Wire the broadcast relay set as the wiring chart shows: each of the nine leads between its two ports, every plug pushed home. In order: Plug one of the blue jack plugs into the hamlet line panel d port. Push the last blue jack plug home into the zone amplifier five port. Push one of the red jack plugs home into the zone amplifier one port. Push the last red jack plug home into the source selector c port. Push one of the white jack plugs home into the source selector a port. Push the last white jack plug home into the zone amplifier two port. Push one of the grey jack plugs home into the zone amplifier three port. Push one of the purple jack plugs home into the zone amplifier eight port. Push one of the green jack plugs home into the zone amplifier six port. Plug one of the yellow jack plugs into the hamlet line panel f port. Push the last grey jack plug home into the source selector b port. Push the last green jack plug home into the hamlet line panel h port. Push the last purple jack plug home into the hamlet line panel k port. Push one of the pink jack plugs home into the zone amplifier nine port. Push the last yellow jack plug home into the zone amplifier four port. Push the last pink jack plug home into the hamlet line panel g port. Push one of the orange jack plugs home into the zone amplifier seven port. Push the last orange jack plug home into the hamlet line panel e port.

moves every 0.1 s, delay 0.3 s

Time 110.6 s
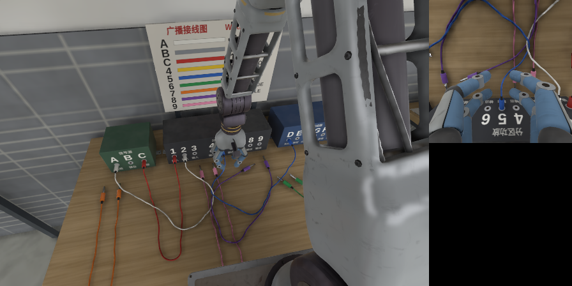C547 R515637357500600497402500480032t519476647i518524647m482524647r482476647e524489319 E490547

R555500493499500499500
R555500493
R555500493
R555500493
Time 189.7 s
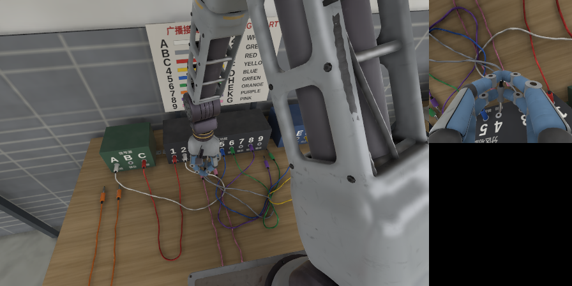C547 R489636349500600494400501508000t518498647i518507647m482511644r482489644e511489314 E490547

R446500494500494501500
R446500495500493501500
R446500494500493500500
R446500495500493500500
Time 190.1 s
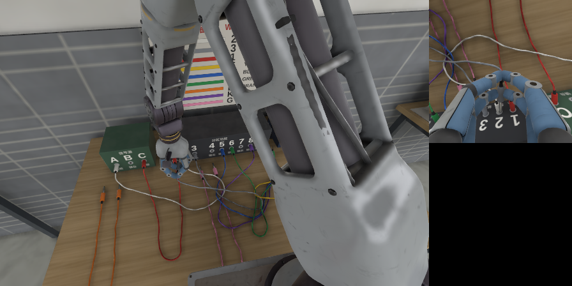C547 R466636346501600494400501498000t518498647i518507647m482511644r482489644e498493311 E490547

R448503496500493501500
R452507497499494501500
R462514500
R473520504500498501500
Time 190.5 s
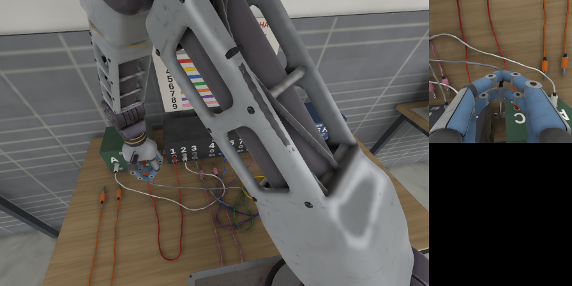C547 R442636344502600494401501487000t518498647i518507647m482511644r482489644e486499308 E490547

R484523507
R490521506
R495513504
hold
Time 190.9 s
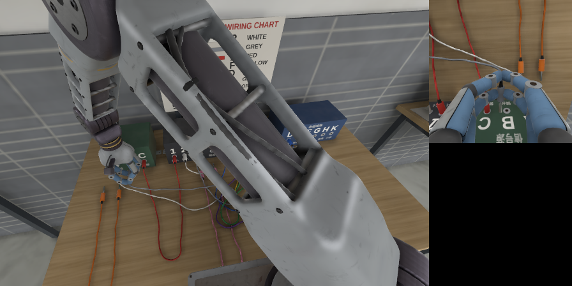C547 R426641344502600494402501481000t518498647i518507647m482511644r482489644e476509309 E490547

hold
hold
hold
R500499501500499500500
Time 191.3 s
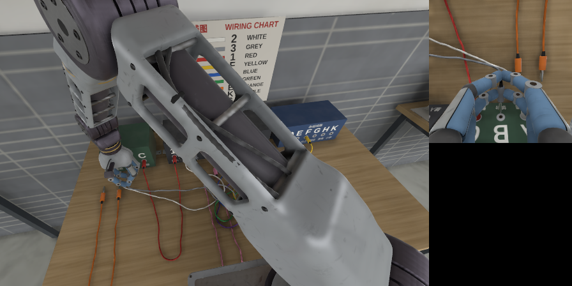C547 R423647345501600494402500481000t518498647i518507647m482511644r482489644e473514311 E490547

R500499502500498500500
R500499504
R499500506
R499500508
R498500510
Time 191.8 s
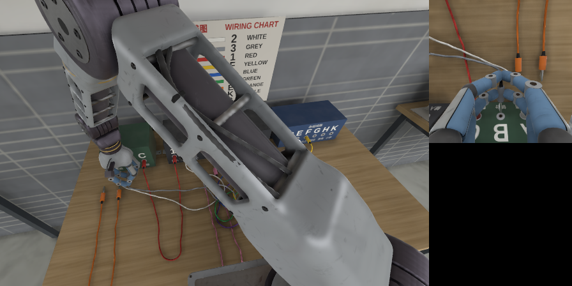C547 R423647346501600494402500480000t518498647i518507647m482511644r482489644e473514311 E490547

R498499512
R498499513501500500500
R498499515503500500500
R497500517505500501500
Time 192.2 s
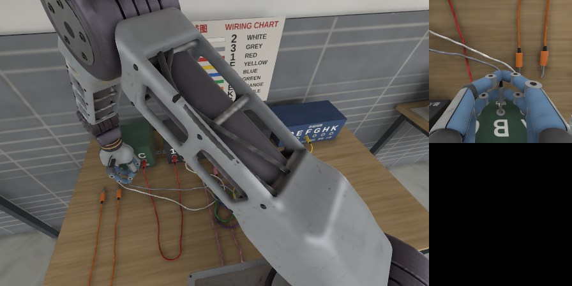C547 R423647349501600494402500479000t518498647i518507647m482511644r482489644e473515313 E490547

R497500515504500501500
R497499514503500501500
R498499509
hold
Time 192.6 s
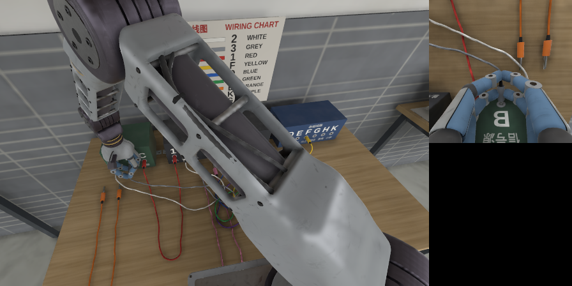C547 R422647354501600497402501479000t519498647i518507647m482511644r482489644e473517314 E490547

R499499502
R500500497
R501500497
hold
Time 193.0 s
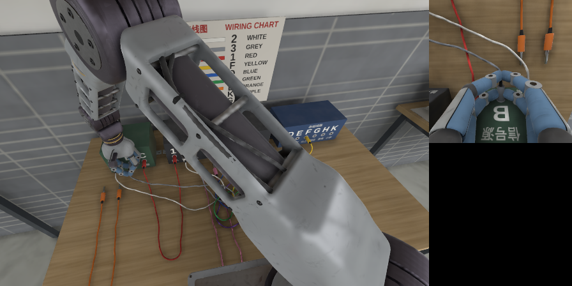C547 R421647356501600498402501479000t519498646i518507647m482511645r482489644e473518315 E490547

Rt500529479i500458468m500464476r500535476
Rt500526483i500462474m500468481r500530482
Rt500523485i500465477m500471484r500527484
Rt500515490i500475485m500479490r500520490
R500500498t500498497i500495495m500494498r500505498
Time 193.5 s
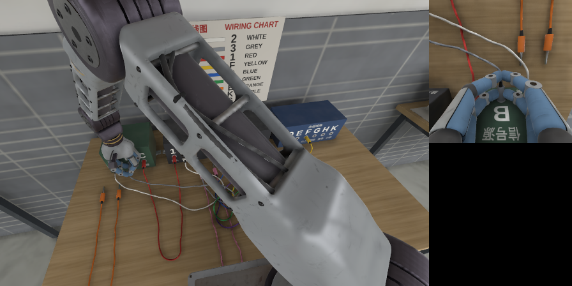C547 R422647355500600499402500479000t518498647i518507647m482511645r482490644e473517314 E490547

Rt500486500i500509500m500505502r500494502
R501498498t500485500i500512500m500507502r500492502
R504489496t500488501m500508502r500492502
R510478495t500498501i500504501m500503501r500497501
R524474494t500498500i500503500m500503500r500498500
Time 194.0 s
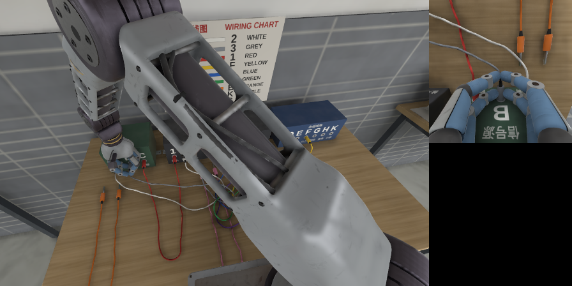C547 R422646355500600499402500479003t518490646i518509645m482513645r482487645e474516314 E490547

R538477495t500496500i500505500m500504500r500496500
R548486497499500500500t500493500i500507500m500506500r500494500
R552495499
R554500501
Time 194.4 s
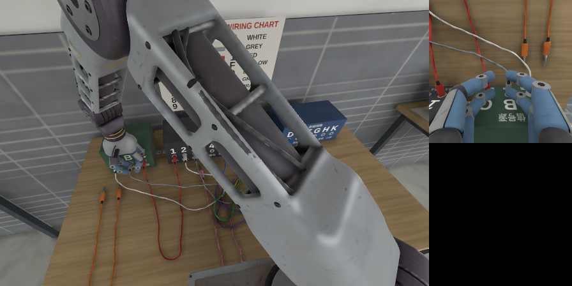C547 R429638353500600499402500479019t518482647i518517647m482519647r482482647e478509311 E490547

R554500501499501499500
R554500500
R554500500
R554500500
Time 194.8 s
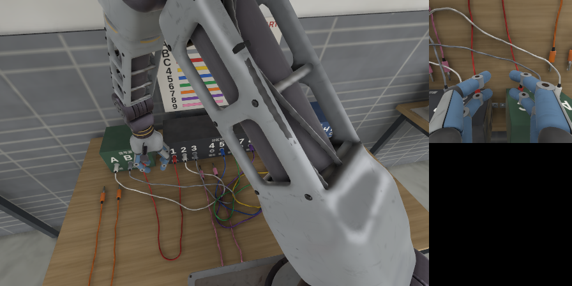C547 R451635353500600498402500479032t518476647i518524647m482524647r482476647e490499311 E490547

R554500501
R554500500
R554501500499500499500
R553500500
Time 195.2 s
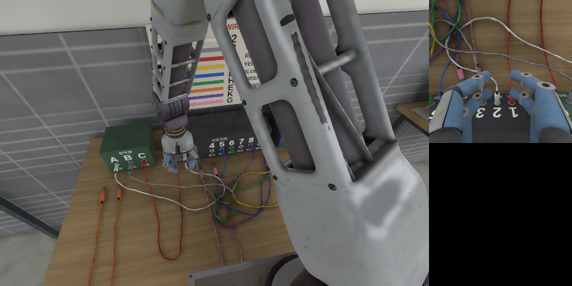C547 R474635353500600498402500480032t518476647i518524647m482524647r482476647e502493313 E490547

R554500500
R554500500
R554500500499501499500
R554500500
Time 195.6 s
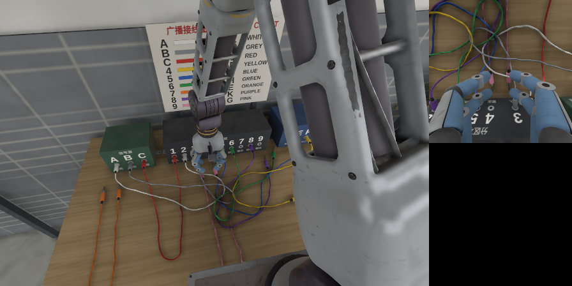C547 R497635353500600497402500480032t518476647i518524647m482524647r482476647e514489315 E490547

R554500501
R554500501
R554500500
R554500500
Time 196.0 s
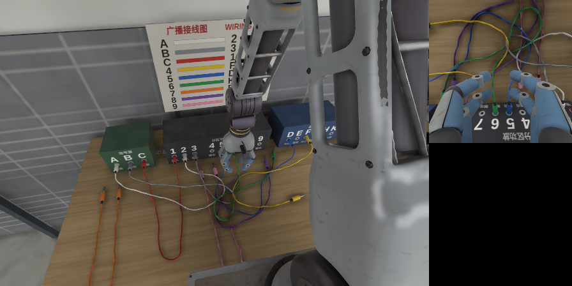C547 R521635353500600496402500481032t518476647i518524647m482524647r482476647e528486317 E490547

R553500500499501499500
R554500500
R554500500
R553500500
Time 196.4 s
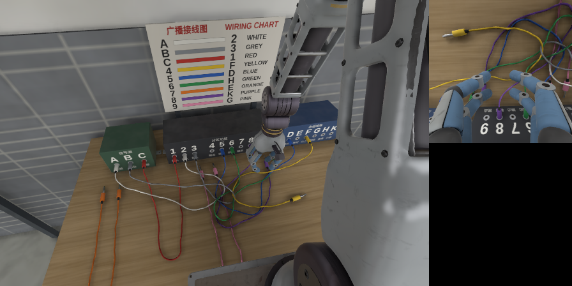C547 R544635353500600496402500481032t518476647i518524647m482524647r482476647e542486318 E490547

R550501500
R541502501
R529503501
R515503500
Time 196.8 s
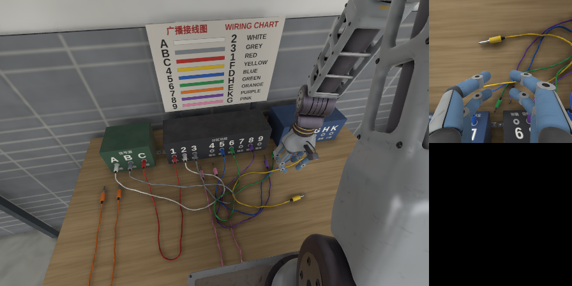C547 R567635353500600495402499481032t518476647i518524647m482524647r482476647e556486317 E490547

hold
R500500500
hold
R499500501
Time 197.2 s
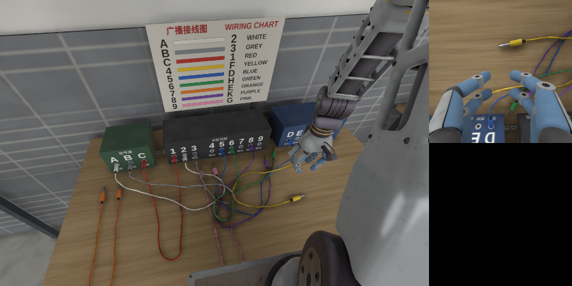C547 R577636353501600495402500481032t518476647i518524647m482524647r482476647e564488318 E490547

R495500506499504500500
R490500513499508500500
R484501520500512500500
R480501526500514500500
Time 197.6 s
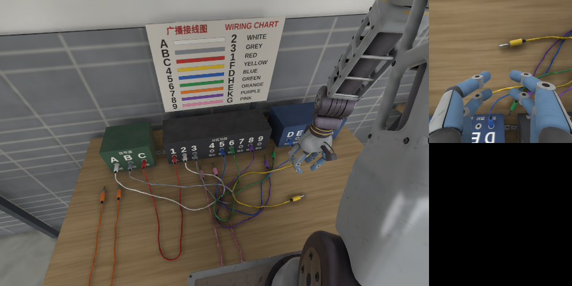C547 R577636354501600495402500482032t518476647i518524647m482524647r482476647e564488318 E490547

R479501528500516500500
R479502527500516500500
R480506525500515500500
R482511523500512500500
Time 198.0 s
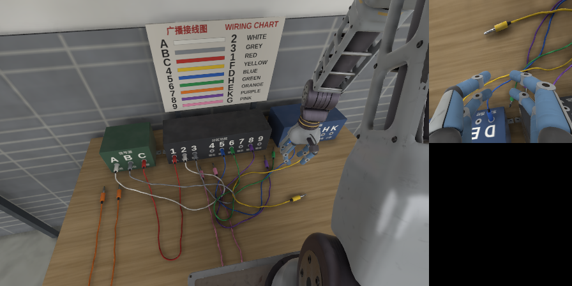C547 R570637363500600494400500500032t518476647i518524647m482524647r482476647e560490322 E490547

R486514519500507500500
R490515513
R495510507
hold
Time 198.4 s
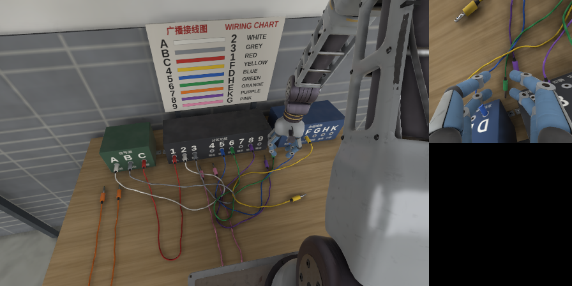C547 R562640373500600494402501520032t518476647i518524647m482524647r482476647e555495328 E490547

R500500500
hold
R500502500t500502500i500498500m500497500r500502500
R500509500t500505500i500495500m500495500r500505500
R501517501501499501500t500508497i500488496m500488496r500512496
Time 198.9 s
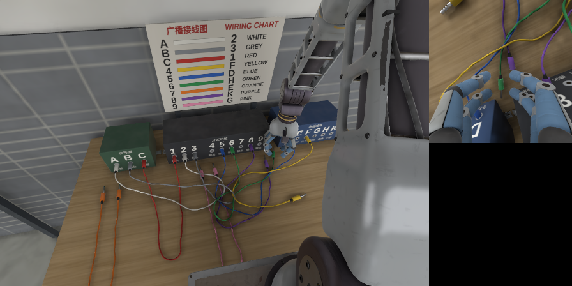C547 R560643376499600494402501521032t518476647i518524647m482524647r482476647e554499332 E490547

R501522502t500501500i500499500m500498500r500501500
R501524502t500501500i500498500m500497500r500502500
R500522502500499500500t500509498i500488496m500487496r500512496
R500518501t500500501i500501501m500501501r500499501
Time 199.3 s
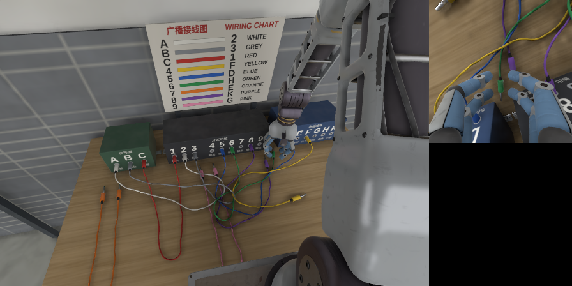C547 R560647376499600494402500520023t518480646i518519646m482519646r482481646e554501334 E490547

R500511500501499500500
Rm500508503r500493503
Rt500501500i500502501m500505502r500495502
Rt500504500i500498501m500504502r500496502
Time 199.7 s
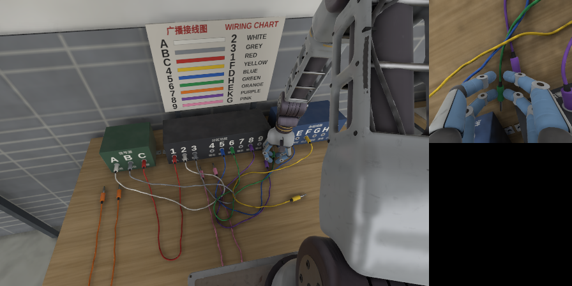C547 R560656377499600494402500519009t518486645i518511644m482512644r482487644e555508340 E490547

hold
Rt500504500i500498501
R500504500499500500500t500504501i500496501
Rt500504500i500496500
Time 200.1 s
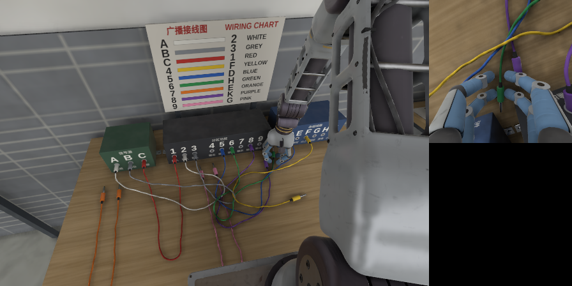C547 R560656377499600496402499519015t518483646i518514645m482514645r482486645e556508340 E490547

Rt500505500i500495500
Rt500506500i500495500
Rt500505500i500495500
Rt500505500i500495500
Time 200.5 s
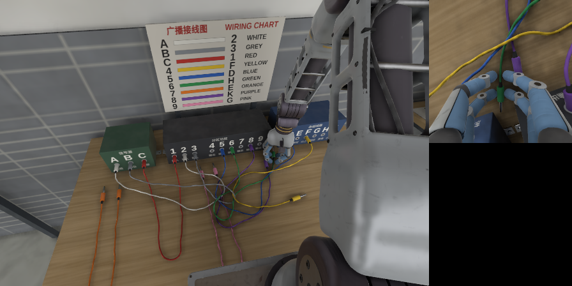C547 R560656377499600495402500519008t518488647i518511647m482514645r482485645e555508340 E490547

R499505499t500506499i500494499
Rt500506499i500494499
Rt500507499i500493499
Rt500508496i500489495m500493498r500507498
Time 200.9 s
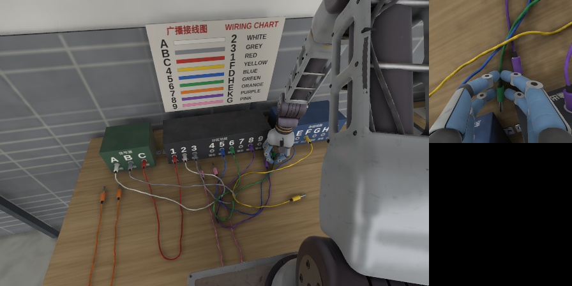C547 R560656377499600495402500519000t518492647i518508647m482515645r482485645e555508340 E490547

Rt500520489i500472484m500475489r500525489
Rt500531479i500458469m500461476r500539476
Rt500533477i500456465m500461473r500539473
R500504499t500530479r500538474
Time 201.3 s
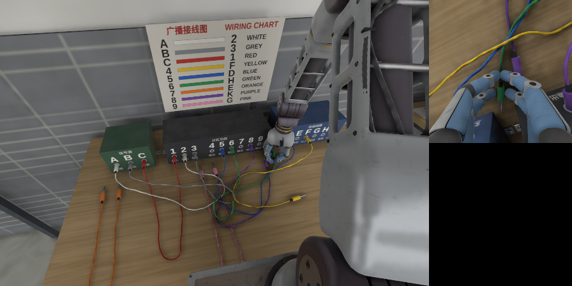C547 R560656377499600495402500519000t518493648i518507648m482515646r482484646e555508340 E490547

Rr500538475
Ri500458467m500462475
hold
R500502499
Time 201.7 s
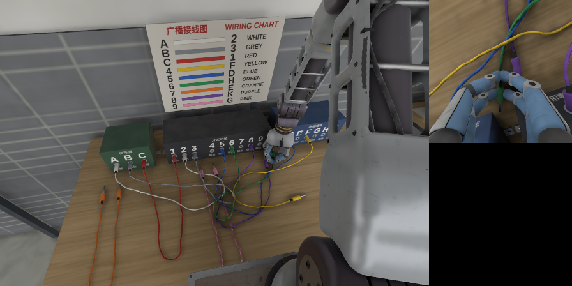C547 R560656377499600495402500519000t518496646i518505646m482511644r482489644e555508340 E490547

R502492499
R504480499i500458466
R506464500
R509455500
R523460501500497500500
R537473502500493500500
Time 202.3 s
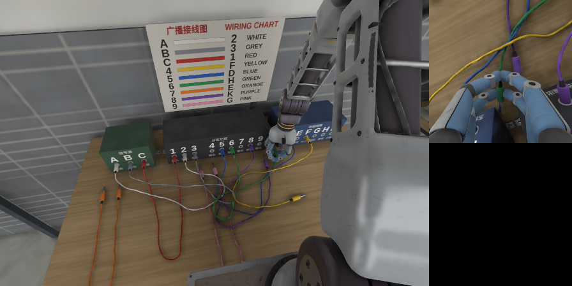C547 R561651377499600495402500519000t518496646i518505647m482511645r482488644e556505338 E490547

R546487503499491500500
R550496503499490500500
R552500504499489500500
R552500503500489499500
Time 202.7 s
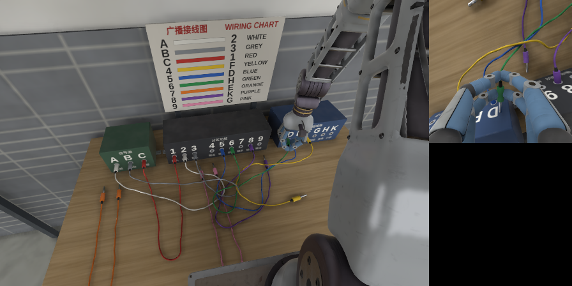C547 R572636377499600495401499512000t518496646i518505647m482511645r482488644e560495328 E490547

R552500503500490499500
R551501503500490499500
R549504504500489500500
R545508505500490500500
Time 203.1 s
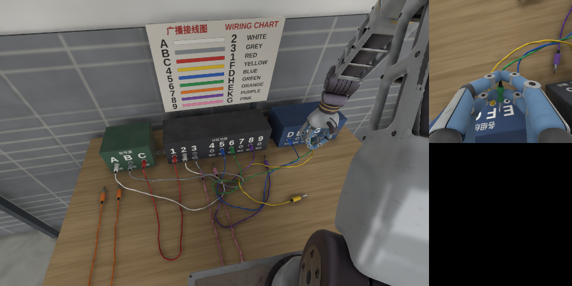C547 R595636379500600494400499497000t518496646i518505647m482511645r482488644e571498327 E490547

R534515507500494499500
R522521508
R513522508500499499500
R508520507
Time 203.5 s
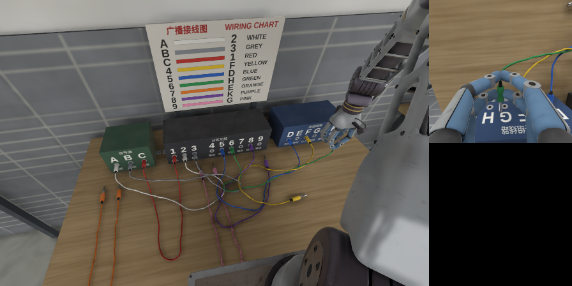C547 R615638381500600494402499482000t518496646i518505647m482511645r482488644e583504328 E490547

R503512505
hold
hold
hold
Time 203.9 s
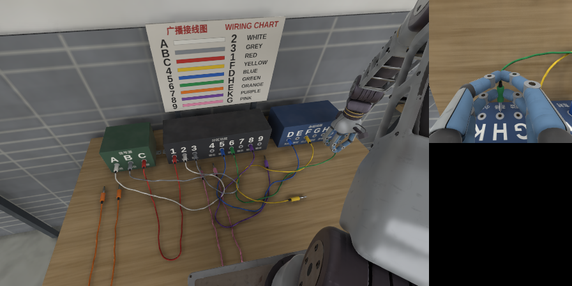C547 R620647384501600494402499481000t518496646i518505647m482511645r482488644e588513332 E490547

R500499502
R500499504500499500500
R500499506
R499500506
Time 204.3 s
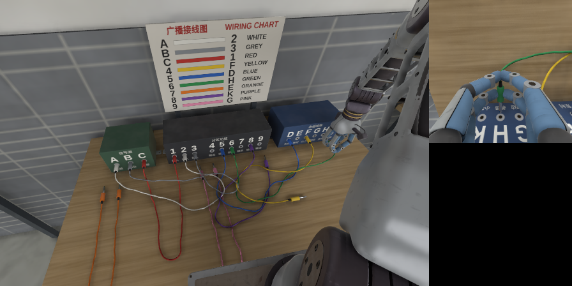C547 R620647384501600494402500481000t518496646i518505647m482511645r482488644e588514333 E490547

R498500507
R498500509
R498499512
R498499514
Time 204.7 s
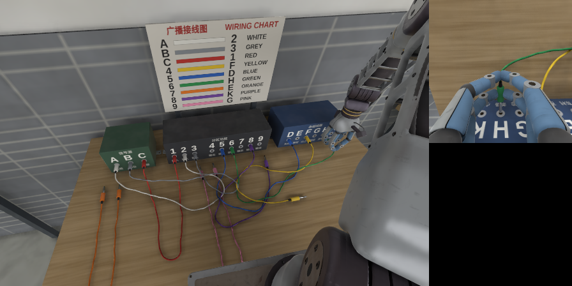C547 R620647386501600494402500480000t518496646i518505647m482511645r482488644e588514334 E490547

R498499515503500500500
R498500517505500501500
R498499515505500501500
R497500514
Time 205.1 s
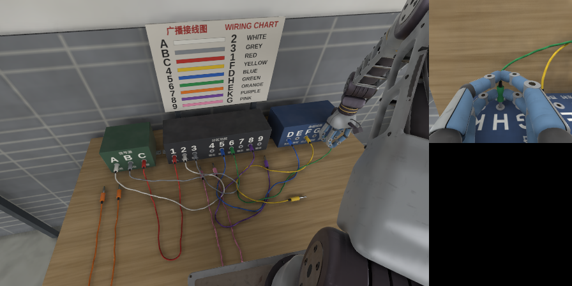C547 R619647391501600494402500480000t518496646i518505647m482511645r482488645e587516336 E490547

R498502511t500529480i500459467m500465476r500534477
R499502507t500530479i500458466r500535476
R500503500m500464475
R500503496
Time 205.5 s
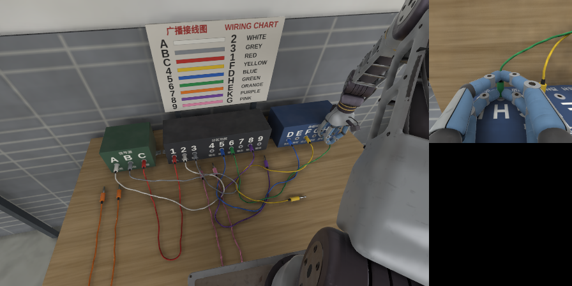C547 R618646395500600498402499480000t519496646i518505647m482509644r482491644e587517336 E490547

R500503495
hold
hold
R500500500500500500500
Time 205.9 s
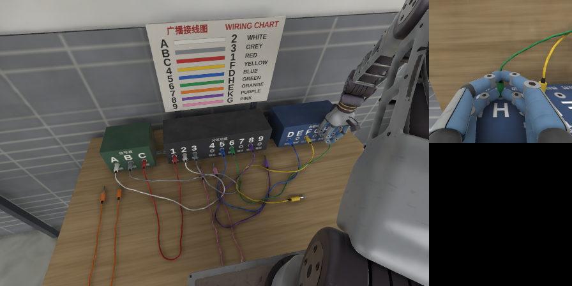C547 R618646395500600500402500480000t519496646i518505647m482509644r482490644e587517336 E490547

hold
hold
hold
R500500500
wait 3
Rt500529480i500458467m500465476r500535476
Rt500519487i500470479m500475485r500525485
Rt500500497i500494494m500494497r500506497
Rt500487500i500511499m500508502r500493502
Rt500487501i500514501m500510503r500491503
Ri500512502m500511503r500489503
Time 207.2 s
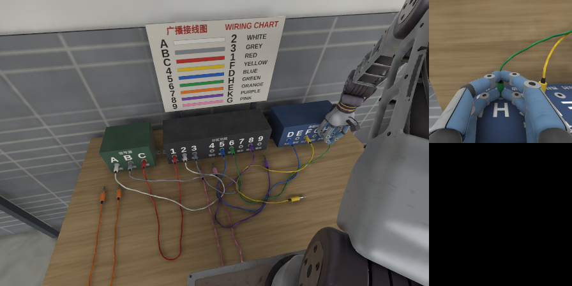C547 R618646395500600500402500480000t519496646i518505647m482509644r482491644e586516336 E490547

Rm500506502r500493502
Rm500501500r500498500
R500501499501500500500i500501500r500501500
R501505493504500501500
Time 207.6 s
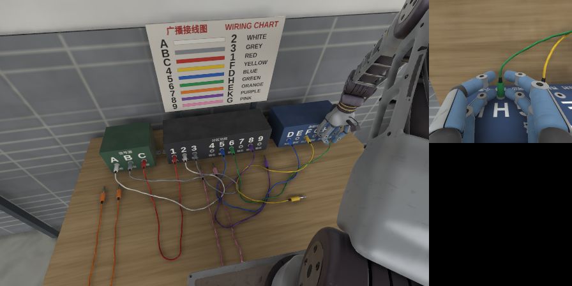C547 R618646395500600500402500480017t519483646i518516646m482517647r482483646e586516336 E490547

R502508488507501502500
R502506491
hold
hold
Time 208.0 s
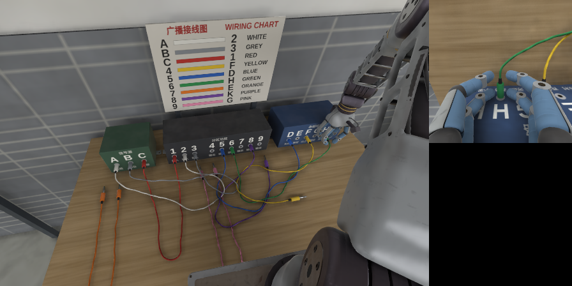C547 R618647394500600502402500480020t519482647i518518647m482519647r482481647e587516335 E490547

hold
R500499502501500500500
R499498503502500500500t500502500i500498500m500498500r500502500
Rt500505500i500495500m500495500r500505500
Rt500505500m500495500r500505500
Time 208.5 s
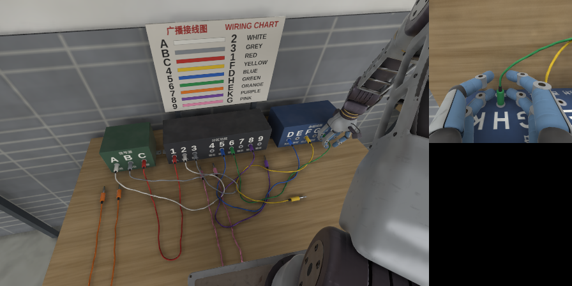C547 R619648392498600506402500481020t519482647i518518647m482519647r482482647e588515334 E490547

R500500500t500505500i500495500m500495500r500505500
Rt500505500i500495500m500495500r500503500
Rt500505500i500495500m500495500r500501500
Rt500505500i500495500m500499499r500500499
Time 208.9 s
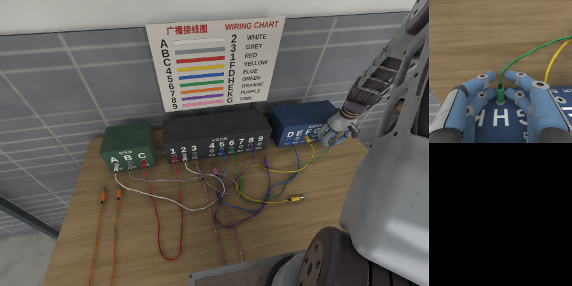C547 R618648393499600508402500481013t519486647i518514647m482515647r482485647e588514333 E490547

Rt500505500i500495500m500500499
Rt500506499i500494499
Rt500506499i500493499
Rt500502499i500495499
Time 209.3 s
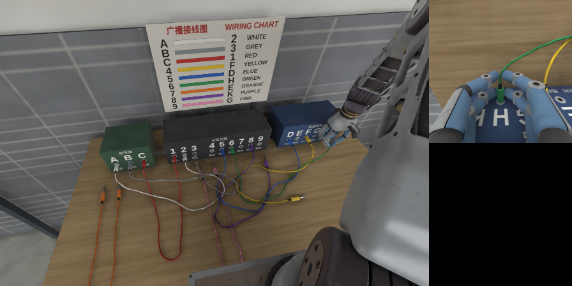C547 R618648393498600508402500481003t519491647i518510647m482513647r482485647e588514333 E490547

Rt500514493i500480490m500482492r500517493
Rt500526485i500465477m500467481r500533482
Rt500534477i500455465m500457470r500543471
Rr500541471
R500499500
R500498501r500540472
